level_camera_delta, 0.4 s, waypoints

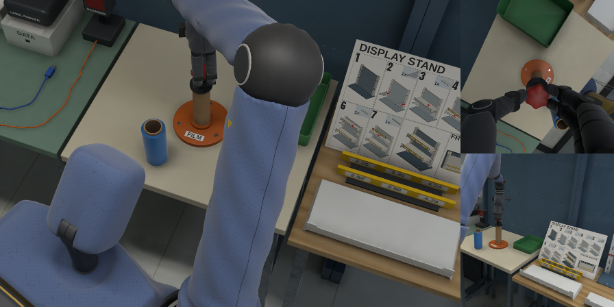R -37 1222 1015, 0 100 0, 15 0 -99, 32, tips 0 -29 176, 15 24 177, -15 27 178. Camera 1445, 2 84 54, 100 -2 0

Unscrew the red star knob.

R495500500501399501485t500521493i500488497m500484495
